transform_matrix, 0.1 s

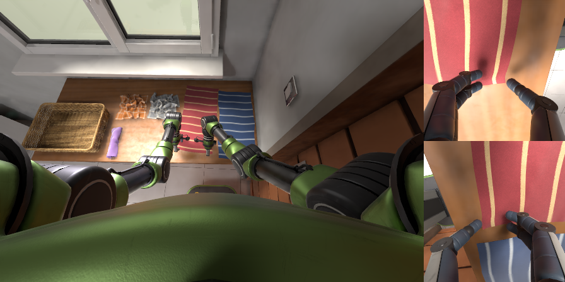R 416 20 33, 0 0 -100, 100 -8 0, 41, tips 0 -30 145, 12 27 147, -12 28 147. L 442 215 33, 0 0 -100, -99 14 0, 42, tips 0 30 145, 12 -29 147, -12 -28 147. Base. Head 0 69. Camera 90 1 1009, 36 0 -93, 0 -100 0
right matrix: 0.080 0.997 0.004 0.416 0.997 -0.080 0.004 0.020 0.004 0.004 -1.000 0.033; gripper: 0.041; thumb: 0.000 -0.030 0.145; index: 0.012 0.027 0.147; middle: -0.012 0.028 0.147
left matrix: -0.135 -0.991 0.005 0.442 -0.991 0.135 0.002 0.215 -0.003 -0.005 -1.000 0.033; gripper: 0.042; thumb: 0.000 0.030 0.145; index: 0.012 -0.029 0.147; middle: -0.012 -0.028 0.147
base: 0.000 0.000 0.000
head: -0.001 1.200

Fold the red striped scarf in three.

right matrix: 0.080 0.997 0.012 0.423 0.997 -0.080 0.003 0.020 0.004 0.012 -1.000 0.032; gripper: 0.045; thumb: 0.000 -0.031 0.146; index: 0.012 0.030 0.147; middle: -0.012 0.030 0.147
left matrix: -0.144 -0.990 0.013 0.449 -0.990 0.144 0.001 0.213 -0.003 -0.012 -1.000 0.032; gripper: 0.044; thumb: 0.000 0.032 0.145; index: 0.012 -0.030 0.147; middle: -0.012 -0.030 0.147
